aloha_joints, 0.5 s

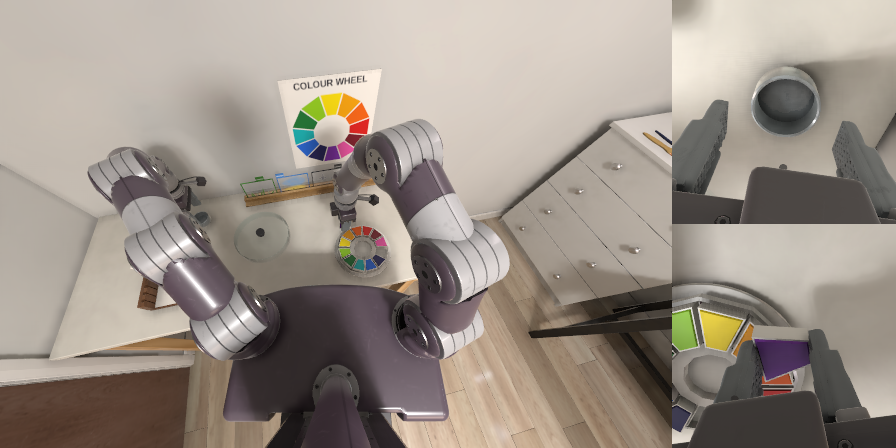R joints -25 23 36 92 0 28 -78, 406 -26 877, 1 1 -100, 98 22 1, 38. L joints 40 53 16 63 0 48 66, 454 518 863, 0 0 -100, 96 27 -1, 82. Torso joints 701. Base. Head 0 60. Camera 10 3 1560, 49 0 -87, 0 -100 0
[0.696, 0.921, 0.287, 1.098, 0.000, 0.837, 1.148, 0.87, -0.435, 0.401, 0.629, 1.610, 0.008, 0.486, -1.365, 0.40, 0.701, 0.000, 0.000, 0.000, -0.001, 1.051]

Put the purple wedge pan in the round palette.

[0.700, 0.939, 0.281, 1.079, -0.003, 0.836, 1.154, 0.87, -0.211, 0.154, 0.770, 1.941, 0.000, 0.273, -2.441, 0.34, 0.701, 0.000, 0.000, 0.000, -0.001, 1.050]
